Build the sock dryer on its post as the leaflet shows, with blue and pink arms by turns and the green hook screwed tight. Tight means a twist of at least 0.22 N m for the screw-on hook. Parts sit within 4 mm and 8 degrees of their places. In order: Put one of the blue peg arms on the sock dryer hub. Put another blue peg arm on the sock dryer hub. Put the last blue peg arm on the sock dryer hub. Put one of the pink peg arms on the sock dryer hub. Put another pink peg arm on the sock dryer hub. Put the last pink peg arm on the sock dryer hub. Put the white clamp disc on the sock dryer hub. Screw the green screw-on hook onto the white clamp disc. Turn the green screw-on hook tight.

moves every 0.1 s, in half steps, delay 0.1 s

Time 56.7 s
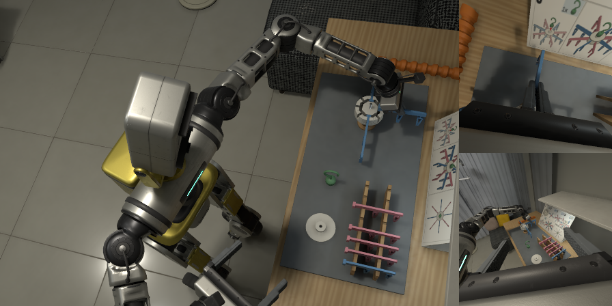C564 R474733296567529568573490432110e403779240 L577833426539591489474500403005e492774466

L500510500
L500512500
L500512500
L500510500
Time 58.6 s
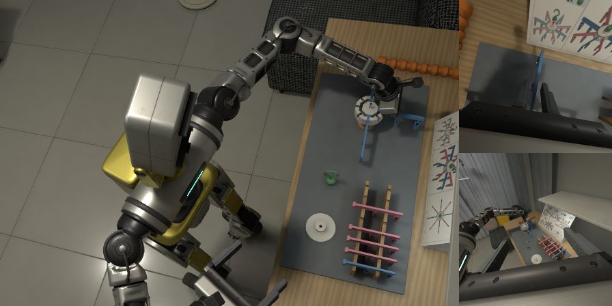C564 R474733296567529568573490432110e403779240 L577838426539591489474500403022e493775465

L499448494
L494432484
L484438453501500503500
L474456424
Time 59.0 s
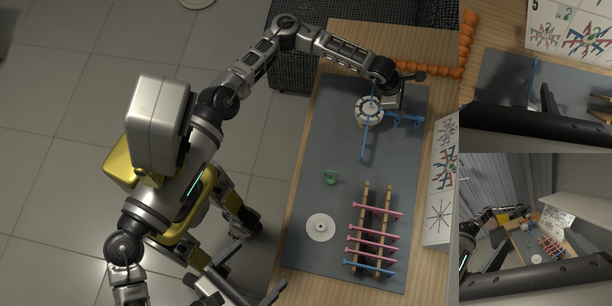C564 R474733296567529568573490432110e403779240 L576826423539591490474500403022e492773466

L469474407501500503500
L467488403501500506500
L466498400501500506500
L468502401501500506500
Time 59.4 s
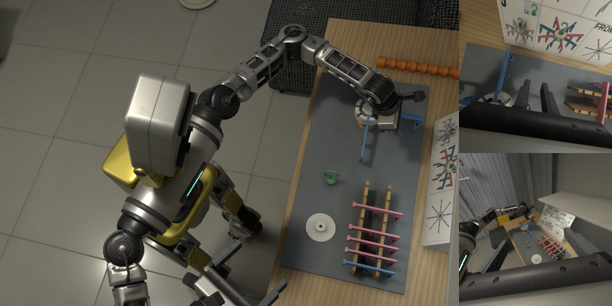C564 R474733296567529568573490432110e403779240 L570821403536593490474500403022e498778460

L467502403
L465502402502500504500
L465502402501500506500
L466502400501500506500
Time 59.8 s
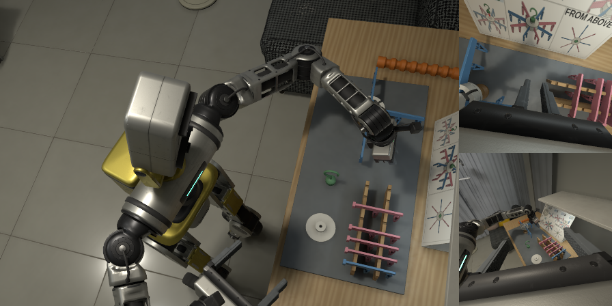C564 R474733296567529568573490432110e403779240 L562822381533594491474500403022e506785447

L468502401
L465502402501500503500
L465502402501500506500
L467502403501500506500
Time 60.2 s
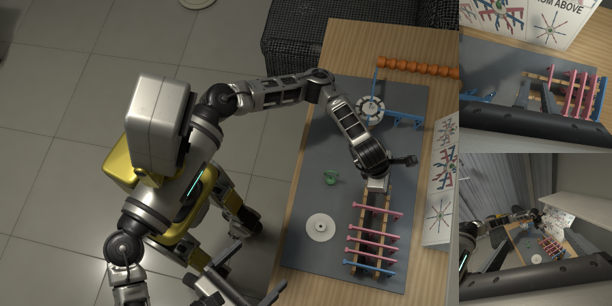C564 R474733296567529568573490432110e403779240 L555822359530595492474500403022e513790430

L467502403501500506500
L465500402
L465502402501502503500
L465504402502502504500
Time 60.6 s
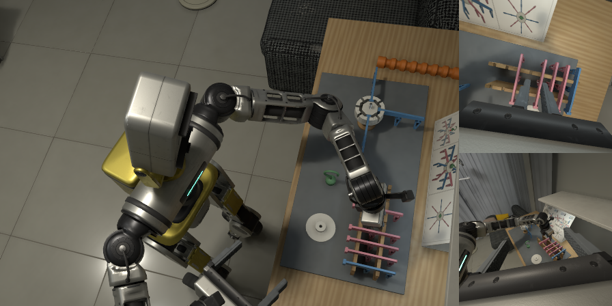C564 R474733296567529568573490432110e403779240 L548822337527596493474500403022e516792410

L467508403501500506500
L469514407
L474526424499500502500
L481532446499500502500
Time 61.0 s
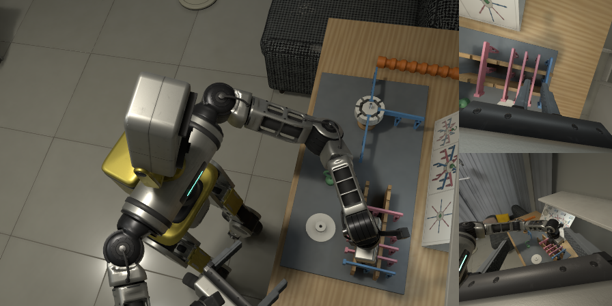C564 R474733296567529568573490432110e403779240 L541825316524597494474500403022e514790389

L490532472
L498524489
L499514497
hold
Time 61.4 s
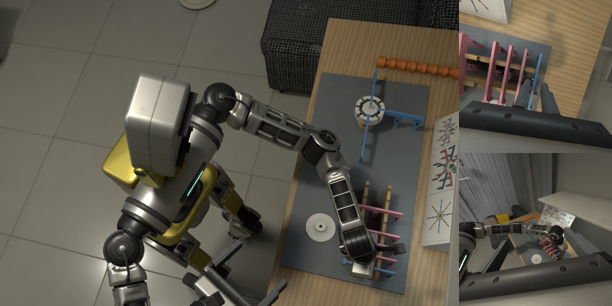C564 R474733296567529568573490432110e403779240 L539831310523597494474500403022e511792383

hold
hold
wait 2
L499512502
L499526502
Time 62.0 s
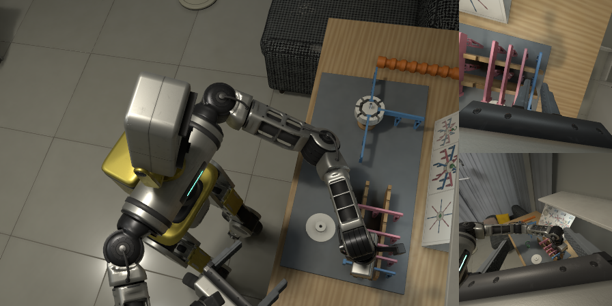C564 R474733296567529568573490432110e403779240 L539831310523597494474500403022e511792383

L500536500
L501538498
L500530500
L500520500
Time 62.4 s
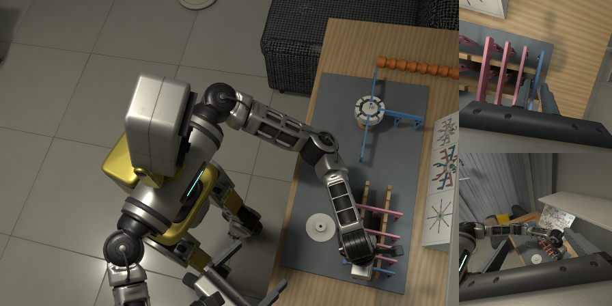C564 R474733296567529568573490432110e403779240 L539838310523597494474500403022e510795383

L500510500
hold
hold
L500500500500500500478
hold
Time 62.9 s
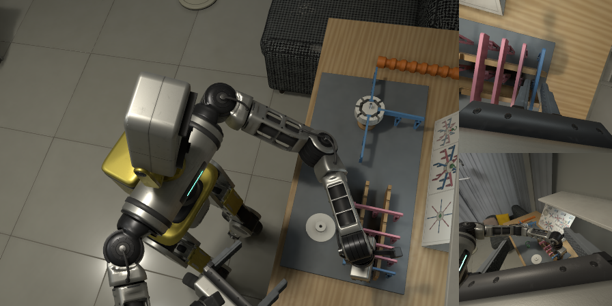C564 R474733296567529568573490432110e403779240 L539841310523597494474500403022e509796383

hold
hold
hold
hold
L500486500
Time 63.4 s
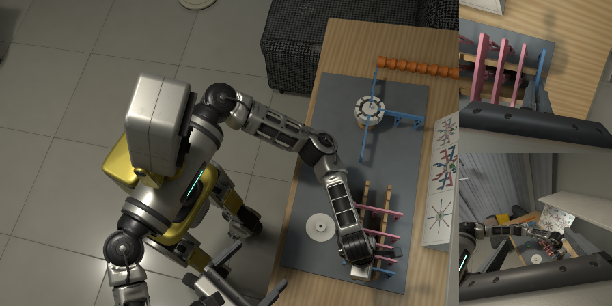C564 R474733296567529568573490432110e403779240 L539841310523597494474500403005e509796383

L500468500
L502442501
L500420500
L500402500
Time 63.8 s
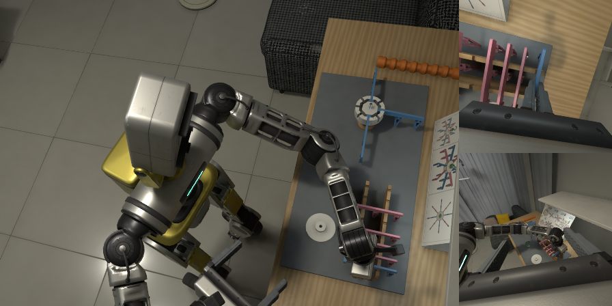C564 R474733296567529568573490432110e403779240 L539832310523597493474500403005e511793383

L498398506502506501500
L498412532500524500500e526454537
L499436562500544500500e537452578
L498462578502556501500
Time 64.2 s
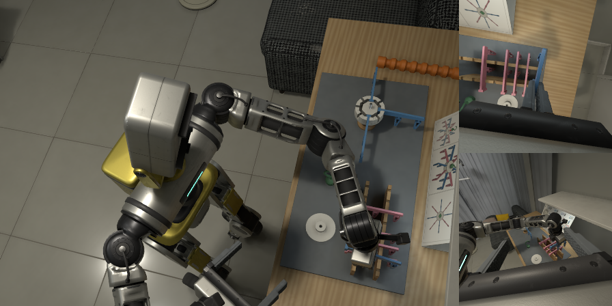C564 R474734295567529568573490432110e403779240 L539811315523597491462500408005e515783385

L495480582501560503500
L494492583501560503500
L496498584502560501500
L496502584500562500500
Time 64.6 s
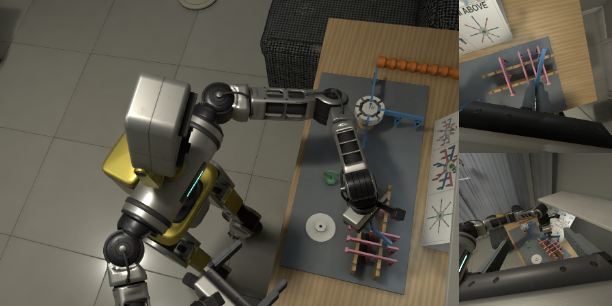C564 R474733296567529568573490432110e403779240 L537807335515597481422500438005e519780412

L494502583500562500500
L493502585502560501500
L495502586502560501500
L495502586500560500500
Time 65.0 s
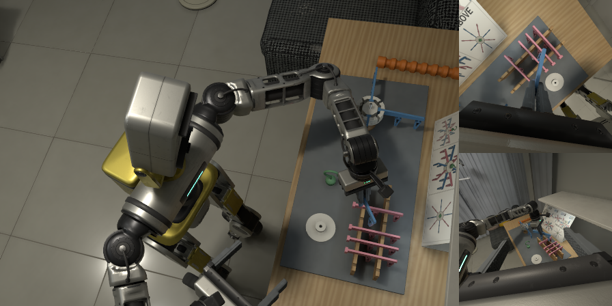C564 R474733296567529568573490432110e403779240 L536807352506597477403500474005e517780427

L494500583500560500500
L494500583502562501500
L495500586502562501500
L495500586500560500500
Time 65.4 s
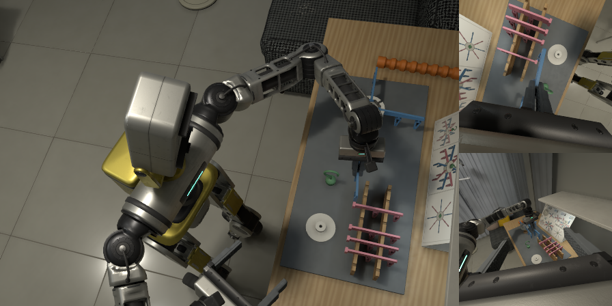C564 R474733296567529568573490432110e403779240 L535807370495597477402500521005e510778443

L494500588500560500500
L494500588500562500500
L497500587500562500500
L497500587502560501500
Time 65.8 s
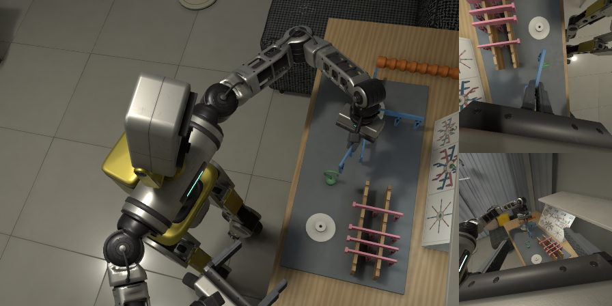C564 R474733296567529568573490432110e403779240 L533807390485597481422500562005e502775456

L497500587503560499500
L495500589501562498500
L495500589500562500500
L497502587500560500500
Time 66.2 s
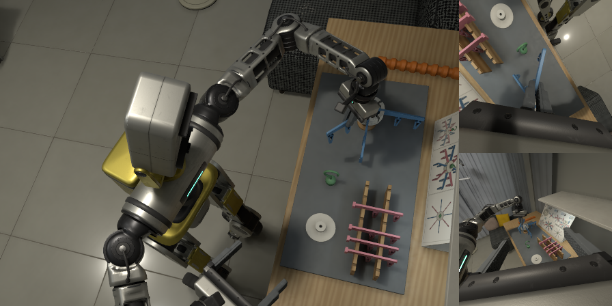C564 R474733296567529568573490432110e403779240 L532807409479597490458500591005e495770464

L498506588502560501500
L497512590502562501500
L497524587500560500500
L499548572501550498500
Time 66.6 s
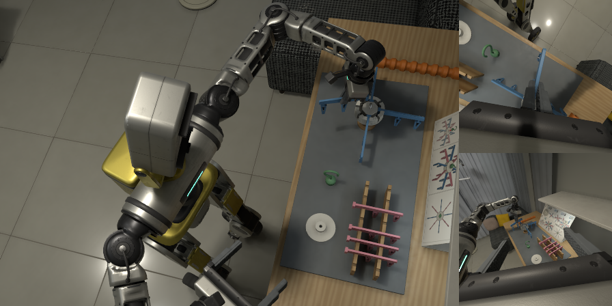C564 R474733296567529568573490432110e403779240 L531809429476597500503500600005e487765470

L500572553501538498500
L501580530500522500500
L500572510
L500552500
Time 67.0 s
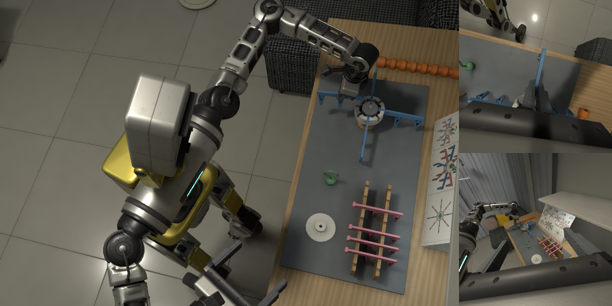C564 R474733296567529568573490432110e403779240 L531824439476597506526500597005e483761473

L499530497
L501514498
L500506500
hold
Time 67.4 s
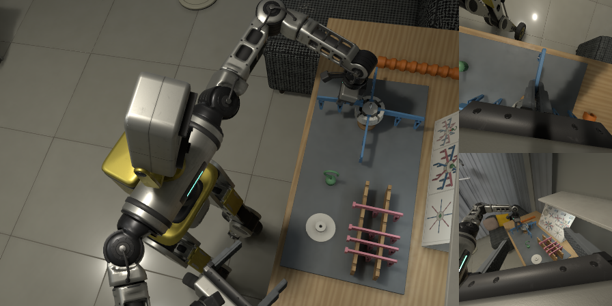C564 R474733296567529568573490432110e403779240 L531831439477597506526500597005e483762472

hold
L500500500
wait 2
L500504500
L501506498
L501508498
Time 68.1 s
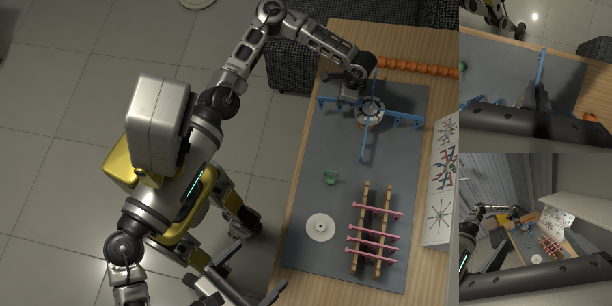C564 R474733296567529568573490432110e403779240 L531831439477597506526500597005e483762472

L500506500
L500506500
L500506500
L500508500
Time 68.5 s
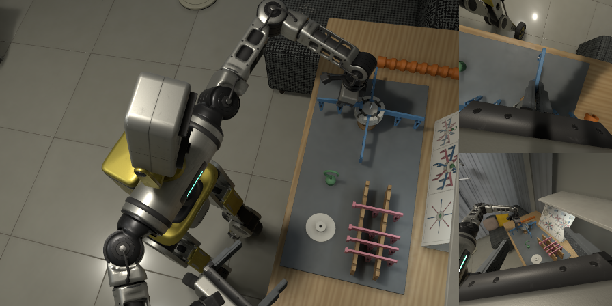C564 R474733296567529568573490432110e403779240 L531833439477597506526500597005e484763472

L500510500
L500510500
L500510500
L500510500
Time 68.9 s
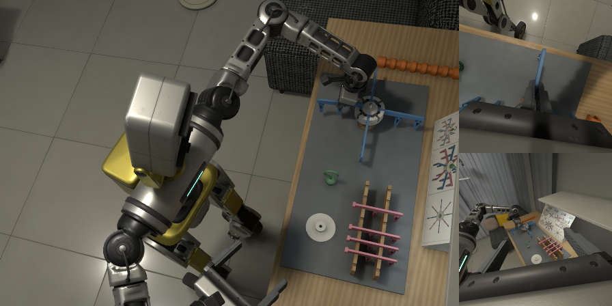C564 R474733296567529568573490432110e403779240 L531835439477597506526500597005e484763472

L500512500
L500510500
L500510500
L500508500
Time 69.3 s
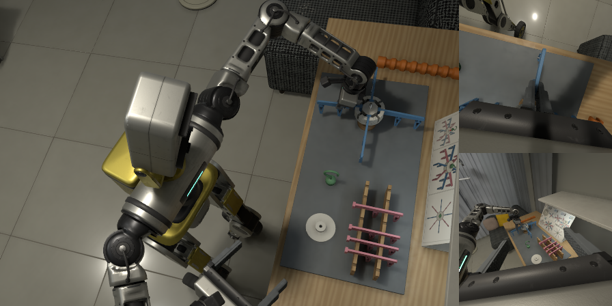C564 R474733296567529568573490432110e403779240 L531837439477597506526500597005e485764472

L500508500
hold
hold
hold
L500500500500500500517
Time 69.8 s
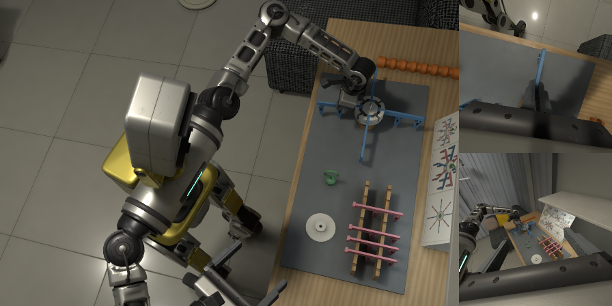C564 R474733296567529568573490432110e403779240 L531839439477597506526500597005e485764471

hold
hold
hold
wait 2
L500488500
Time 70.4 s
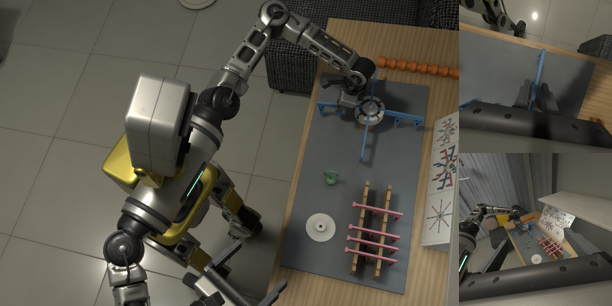C564 R474733296567529568573490432110e403779240 L531839439477597506526500597022e485764472

L500472500
L500448493500494500500
L502434482502484501500
L504442466501466503500
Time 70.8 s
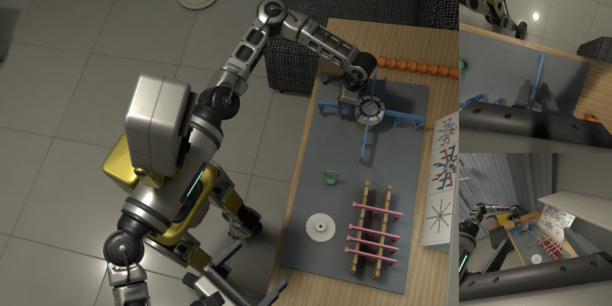C564 R474733296567529568573490432110e403779240 L531830438477597505522500597022e484763472

L506460448499448504500
L509476441499442504500
L509488441499442504500
L509494441501442503500
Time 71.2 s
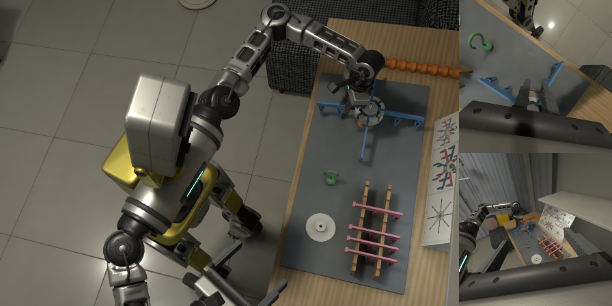C564 R474733296567529568573490432110e403779240 L533822426474596496485500599022e487766470

L510496439499442502500
L510498439498440503500
L509502441498440503500
L510502439496442502500
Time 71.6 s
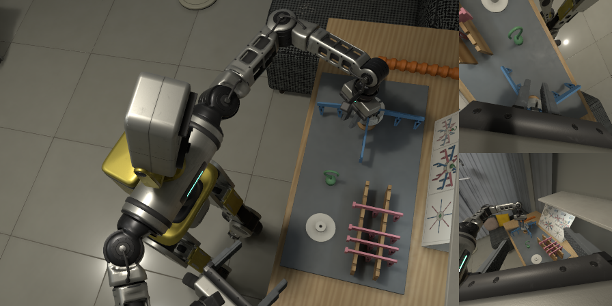C564 R474733296567529568573490432110e403779240 L535821413476596484443500582022e491769467

L512500440496442502500
L512500440499442502500
L513502441497442501500
L513502441496440502500
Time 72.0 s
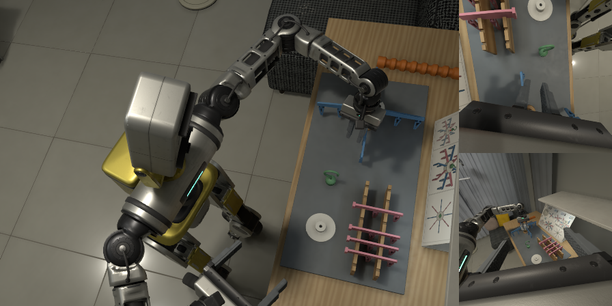C564 R474733296567529568573490432110e403779240 L538822400485595474413500550022e494772465

L512502443496440502500
L512500443496442499500e513502487
L514500444496442499500e516502484
L514500444496440499500e516516480
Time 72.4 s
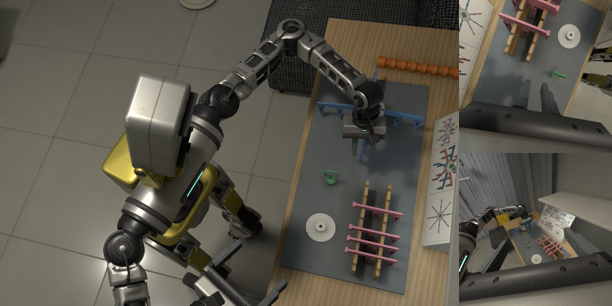C564 R474733296567529568573490432110e403779240 L541822387498594467400500507022e497774462

L514502444497440501500e520522475
L513502446497442501500e524520468
L515500445497442498500e525518466
L514502447497440498500
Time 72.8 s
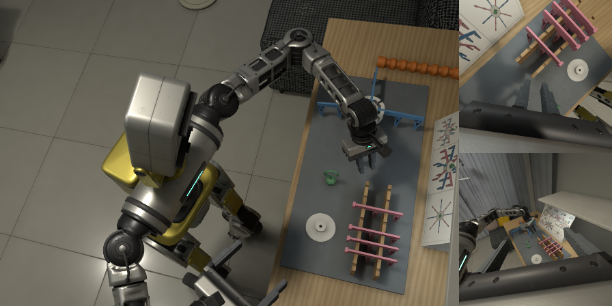C564 R474734296567529568573490432110e403779240 L544822375513594467407500463022e501778456

L514502447497440498500
L514504447497442498500
L512508447497442498500
L512510450497440498500
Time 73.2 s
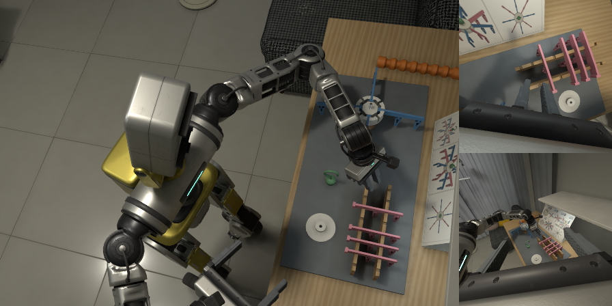C564 R474733296567529568573490432110e403779240 L547823363528593474432500426022e508783446

L512514450498442496500
L509524458499450497500
L508528467499460497500
L505526482498478499500
